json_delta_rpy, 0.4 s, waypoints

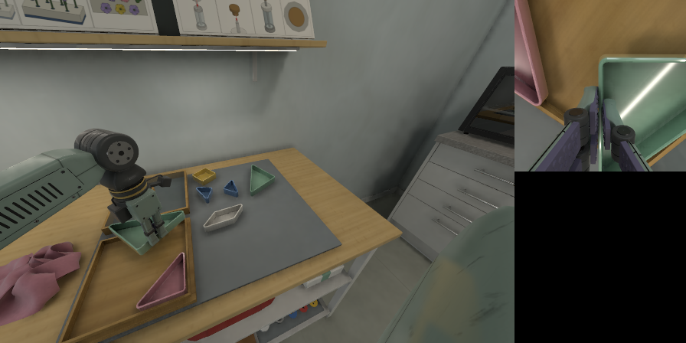R 607 11 85, 0 -1 -100, 90 44 -1, 3. Base. Camera 229 -50 472, 68 -47 -56, -57 -82 0

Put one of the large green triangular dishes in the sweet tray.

{"arm": {"position": {"x": 6.8, "y": 13.6, "z": -14.8}, "rotation": {"roll": 0.4, "pitch": -0.2, "yaw": 5.5}, "grip": 0.00}, "base": {"forward": 0.1, "left": -0.5, "turn_left": 0.0}}
